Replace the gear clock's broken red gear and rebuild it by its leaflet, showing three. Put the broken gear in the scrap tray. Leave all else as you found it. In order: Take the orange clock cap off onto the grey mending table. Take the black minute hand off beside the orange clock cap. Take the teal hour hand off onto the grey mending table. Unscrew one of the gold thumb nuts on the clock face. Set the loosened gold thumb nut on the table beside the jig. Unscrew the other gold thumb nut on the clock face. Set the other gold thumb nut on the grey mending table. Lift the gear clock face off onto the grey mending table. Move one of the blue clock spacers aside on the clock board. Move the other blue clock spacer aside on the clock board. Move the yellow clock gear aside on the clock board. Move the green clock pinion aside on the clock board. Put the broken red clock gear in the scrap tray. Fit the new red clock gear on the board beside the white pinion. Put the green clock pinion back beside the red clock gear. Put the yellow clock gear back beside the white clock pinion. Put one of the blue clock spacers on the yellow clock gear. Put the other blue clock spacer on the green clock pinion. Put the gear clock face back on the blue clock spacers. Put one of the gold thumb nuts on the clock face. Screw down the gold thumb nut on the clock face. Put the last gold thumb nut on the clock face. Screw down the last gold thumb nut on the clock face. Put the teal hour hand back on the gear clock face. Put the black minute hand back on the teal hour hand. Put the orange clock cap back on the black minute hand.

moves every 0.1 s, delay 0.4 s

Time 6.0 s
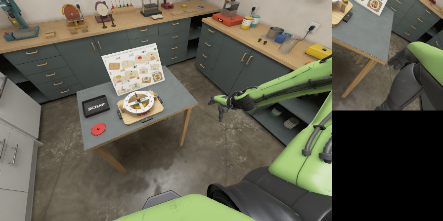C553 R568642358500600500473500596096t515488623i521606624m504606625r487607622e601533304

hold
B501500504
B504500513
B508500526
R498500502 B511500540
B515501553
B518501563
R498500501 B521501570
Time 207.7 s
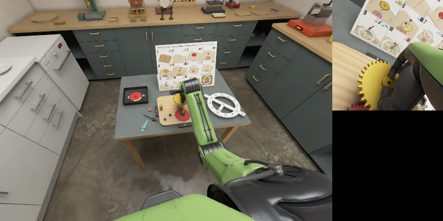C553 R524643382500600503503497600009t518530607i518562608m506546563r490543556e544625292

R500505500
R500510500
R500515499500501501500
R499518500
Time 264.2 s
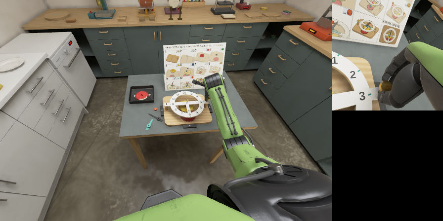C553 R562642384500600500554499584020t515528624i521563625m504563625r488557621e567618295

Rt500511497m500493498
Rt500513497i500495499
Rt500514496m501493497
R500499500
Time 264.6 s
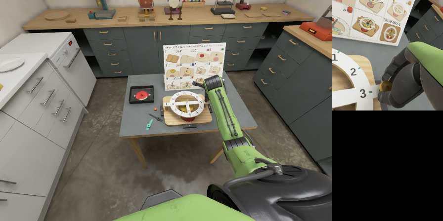C553 R563643384500600501554499584020t515528624i521563625m504563625r488557621e567618294

R500497500
R500494500500501500500t500511497
R500493500t500509498i499497499m500493498
hold
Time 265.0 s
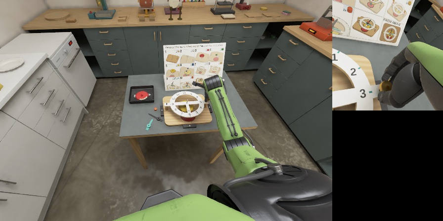C553 R563643384500600501554499584019t515528624i521562625m504563625r488557621e567618294

hold
R500499500
hold
R499500500
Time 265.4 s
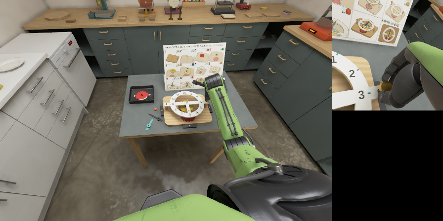C553 R563641384500600501555499584020t515528624i521563625m504563626r488557621e567618295

R498502500500499500500
R497504500
R498506500500499500500
R499506500500499500500
hold
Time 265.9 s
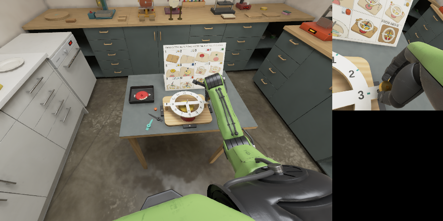C553 R563641384500600501555499584020t515528624i521563625m504563626r488557621e567618295

hold
R500499500
R500496500
R500493500
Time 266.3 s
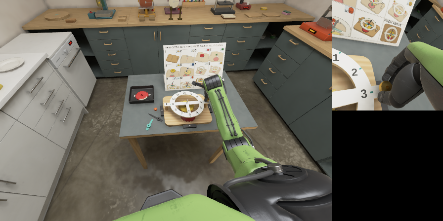C553 R562643384500600501553499585020t515528624i521563625m504563626r488557621e566618294

R500493500500501500500
R499495500
hold
hold
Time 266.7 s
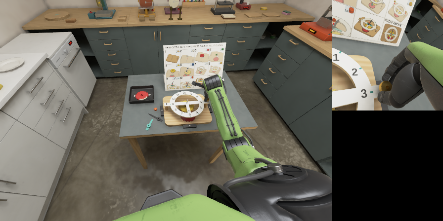C553 R562643384500600500553499585020t515528624i521563625m504563626r488557621e566618294

R500500500
hold
hold
R502502501
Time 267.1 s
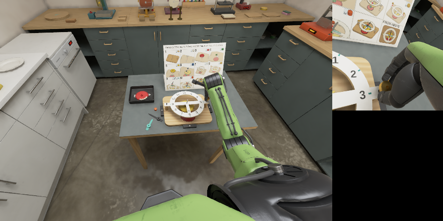C553 R562641384500600500554500584020t515528624i521563625m504563626r488557621e566618295

R503505502
R503507501
R501507500
hold
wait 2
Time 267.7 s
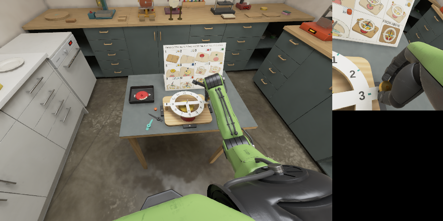C553 R563642385500600500554500584020t515528624i521563625m504563626r488557621e567618295

R500503500
R500505500500499500500
hold
hold
hold
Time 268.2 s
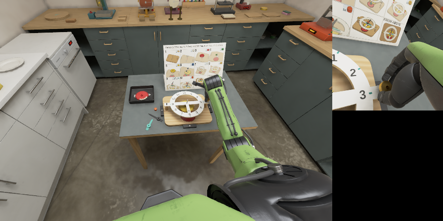C553 R563644385500600500554500584020t515528624i521563625m504563626r488557621e567618295

Rt500505499i500498500m500497499
Rt500501500i500499500m500499500
Rt500498500i500501500m500502500r500502500
Rt500497500i500503500m500503500r500503500
Rt500496500i500505500m500504500r500505500
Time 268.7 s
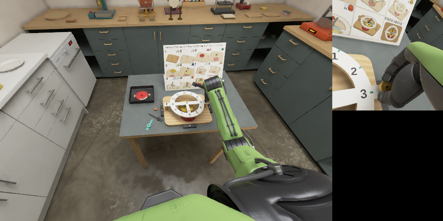C553 R563645385500600500553499585020t515528624i521563625m504563626r488557621e567618294

Rt500493500i500508500m500509500r500512500
Rt500486500i500515500m500516499r500521500
Ri500515500m500515499r500519500
Rr500513500
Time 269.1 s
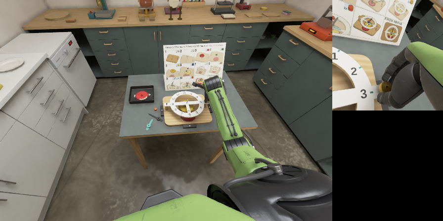C553 R563645385500600500553499585024t515526625i521564625m504565626r488559621e567618294

Rm500503500
hold
hold
R496502500500499500500
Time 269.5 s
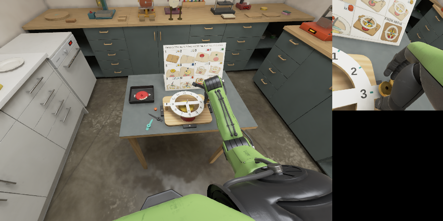C553 R563645385500600500553499585051t515514625i521579626m504580625r488578621e567618294

R488504500500496500500
R482505500499493500500
R479502501499491500500
R480500498500492500500
R485500490
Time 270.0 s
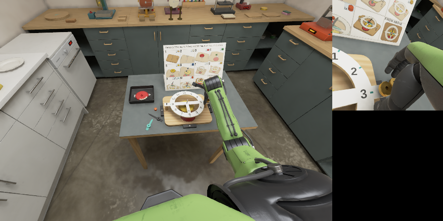C553 R562645385500600500553499585058t515511624i521583625m504583625r488583621e566618294

R495500486500500500500
R507500488500504500500
R515501490500507500500
R519501489500509500500r499492500
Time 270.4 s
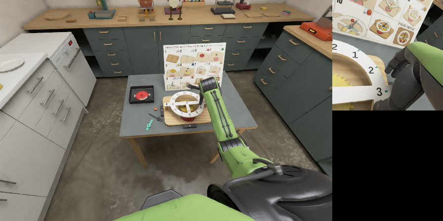C553 R555646384500600500543500590058t515511625i521583625m504583625r488583621e562620294

R519500487499510500500r499490500
R519500486499510500500m499494499r499492500
R517500491499509500500m499490499r500499500
R515500501499506500500i498493500m499492499r500502500
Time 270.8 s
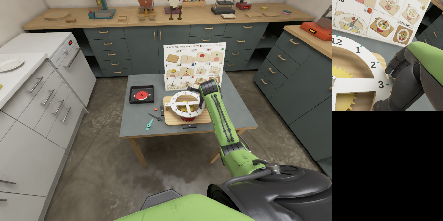C553 R556646380500600501546499589058t515511625i521583625m504584625r489590621e565622290

R506500511499501500500i498491500m500498500
R491499517500494500500i499494500m500501500r500502500
R479500517500489500500i500499500
R472499515500487500500i500501500
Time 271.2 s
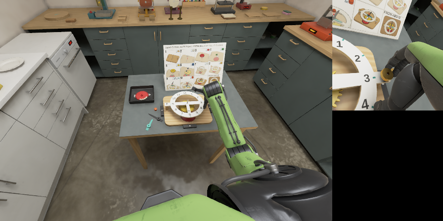C553 R562646377500600500556500583061t515511624i522590625m504583625r487581621e569621288

R476499505500489500500
R483499493501493500500
R495500486501499500500
R508501488500505500500
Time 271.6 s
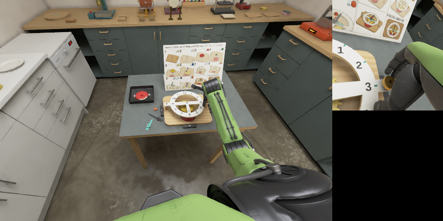C553 R560646383500600500551500586056t515511625i520581625m504582625r487583621e566620292

R516501490499508500500
R519501490499509500500r499493500
R519500487500510500500r499491500
R519500485500510500500r500492500
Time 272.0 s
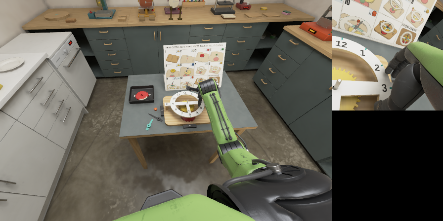C553 R553646382500600500542499591057t515511625i521582625m504582625r488587622e563622291

R517500491499509500500m499491500r500498500
R515500501499506500500m499492500r500501500
R506500511499501500500i499491500m500498500r500503500
R491499516500494500500m500501500r500502500
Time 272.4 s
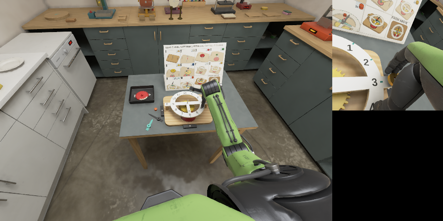C553 R559646378500600501551500586061t515511625i521583625m505590625r488584621e567621289

R479500516500489500500i500499500
R472500515500487500500i500501500
R475499506500489500500i500502500
R483499493
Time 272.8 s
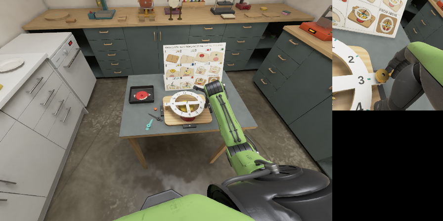C553 R564646379500600500557500582056t515511624i521583625m503581625r487582621e569620290

R496500486
R508501488500504500500
R516501490500508500500
R519501489500509500500r499493500
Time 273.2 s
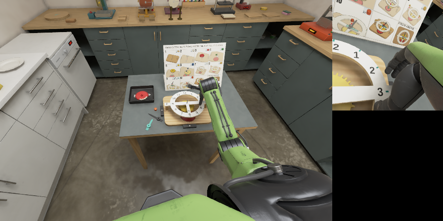C553 R555646384500600499543500590057t515511625i521582625m504582625r487583621e562620294

R519500487499510500500r499491500
R519500486499510500500r499492500
R517500491499509500500m499490499r500498500
R515500501499506500500i498493500m500492499r500501500
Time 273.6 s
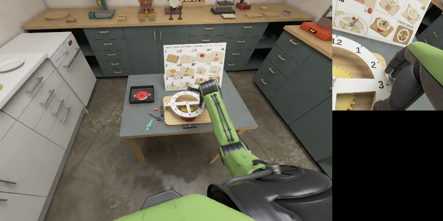C553 R556646380500600500546500589058t515511625i521583625m504584625r488590621e565622290

R511500507500504500500i498491501m500498500r500503500
Rm500501500r500502500
R502500502i500499500
Ri501501500m500502500
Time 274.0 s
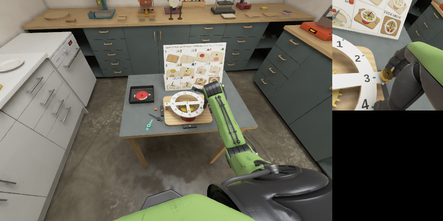C553 R562646377500600500556500583061t515511624i522590625m504583625r487581621e569621288

R500499500
R495500503500497500500
R486500509500493500500
R478500513500489500500
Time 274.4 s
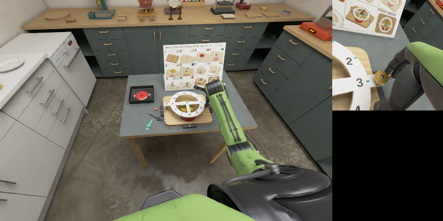C553 R565646379500600500559500581056t515511625i520581626m504582625r487583621e570620290

R473499514500487500500
R476500506500489500500
R483500493500494500500
R496500486500499500500
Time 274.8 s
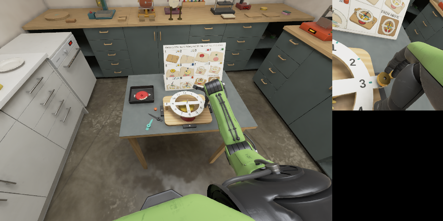C553 R563646381500600500555500583057t515511625i521582626m504583625r487583621e568620291

R507500488500504500500
R515501490500508500500
R519501489500510500500r499492500
R520500487499510500500r499490500
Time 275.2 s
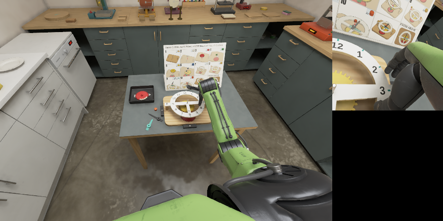C553 R554646383500600500543500591057t515511625i521582626m504583625r487583621e563621292

R519500485499510500500m498493500r500492500
R517500491499509500500m499490500r500499500
R515500501499506500500i497492500m500493500r500502500
R505500510500501500500i497490500m500499500
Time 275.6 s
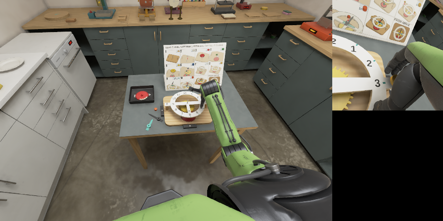C553 R558646379500600501549499587060t515511625i521582626m505589625r487587621e566621289

R491499516500494500500m500501500r500502500
R478500517500489500500i500500499m500502500
R473499515500487500500i501502500
R476500506500489500500
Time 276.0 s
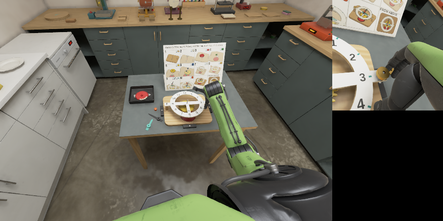C553 R564646377500600500558500581058t515511624i521585626m504581625r487581621e570620289

R484499493500493500500
R495500486500499500500
R507500488500504500500
R516501490500508500500r500495500
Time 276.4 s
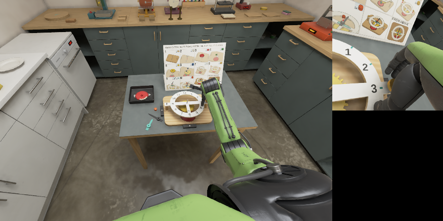C553 R557646383500600500547501588057t515511625i520582625m504582625r487583621e564620293

R519501489500510500500r499492500
R520502487499510500500r499490500
R519502485499510500500m498493499r500493500
R517501490499509500500m499490499r500499500
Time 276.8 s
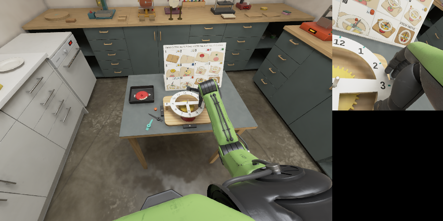C553 R554646381500600500544500590057t515511625i521583626m504583625r488590621e564622291

R515500501499507500500i498492500m500494499r500502500
R505500511500501500500i498490500m500499500r500503500
R490499517500494500500m500501500
R478500516500489500500i500499500m500502500
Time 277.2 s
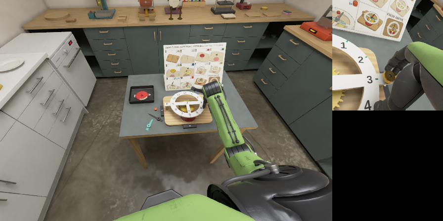C553 R561646377500600501554499584063t515511625i523590625m504586626r487581621e569621288

R473499515500487500500i500502500
R476500506500489500500
R483500494500493500500
R495500486500499500500
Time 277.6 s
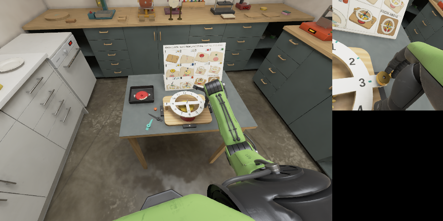C553 R563646380500600500555500583056t515511625i520581625m504581625r487583621e568620291

R508500487500505500500
R516501489500508500500r500495500
R519502489499509500500r499492500
R519502487499510500500m499497500r499491500
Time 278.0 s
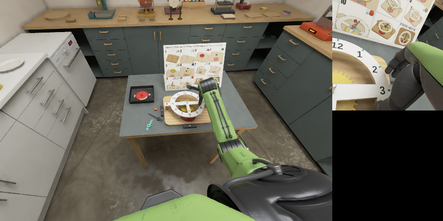C553 R554646383500600500542500591057t515511625i521583625m504583625r487583621e562621292

R519502485499510500500m499492500r500493500
R517501490499509500500m499489500r500499500
R515500501499507500500i498491500r500502500
R510499508i499490500m500499500
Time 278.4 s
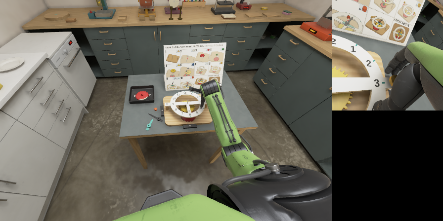C553 R558646379500600501549499587061t515511625i521583625m505590625r488586621e566621289

Ri500496500m500502500
Ri501500500
Ri500502500
hold
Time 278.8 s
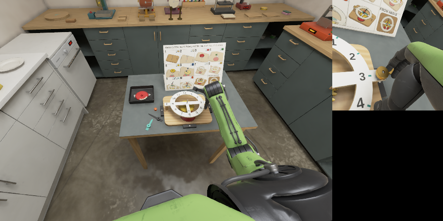C553 R564646377500600500558500581058t515511624i521585625m504581625r487581621e570620289

R500500500i500501500
R498500502
R490500507500495500500
R481500512500490500500
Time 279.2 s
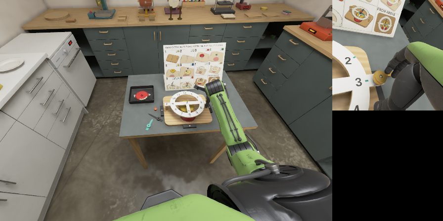C553 R565646379500600500559500581057t515511625i521582625m504582625r487583621e570620290

R475500514500487500500
R473500511500488500500
R479500500500491500500
R489500489
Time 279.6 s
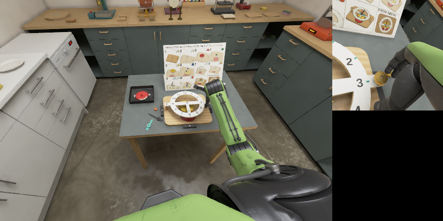C553 R564646380500600500557500582057t515511625i521583625m504582625r487583621e569620291

R502500486500502500500
R512500489500506500500
R517502490500509500500r499493500
R519503488499510500500r499492501
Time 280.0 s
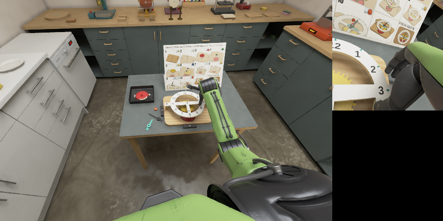C553 R554646383500600499543500590057t515511625i521583625m504582625r487583621e563621293

R519503486499510500500
R518501487499510500500m498490499r500498500
R515501495499508500500i498494500m499491499r500501500
R511500506i497490501m500497500r500502500
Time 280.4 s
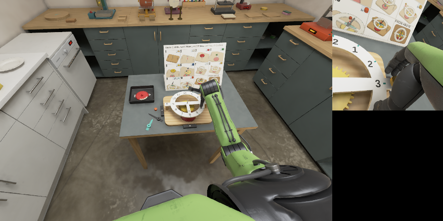C553 R557646380500600501547499588060t515511625i521583625m505588626r488586621e566621290

R498500515500498500500i499492500m501501500
R484500518500491500500i500498500
R474500516500487500500i501501500
R473499511500488500500
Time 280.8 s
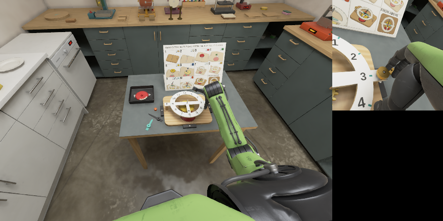C553 R563646376500600500557500582059t515511625i522588625m503582625r487581622e570621288

R479499499500492500500
R489500489i500501500
R502501486500502500500
R512501489500506500500
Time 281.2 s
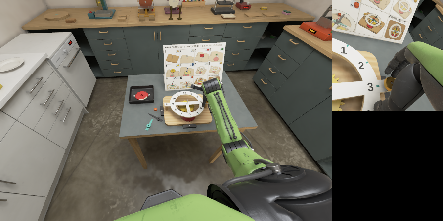C553 R559646383500600500549500587057t515511625i521581625m504583625r487583622e565620292

R517501489500508500500r500493500
R519502488499510500500r499491500
R519502486499510500500r500492500
R518501487499510500500m498490500r500497500
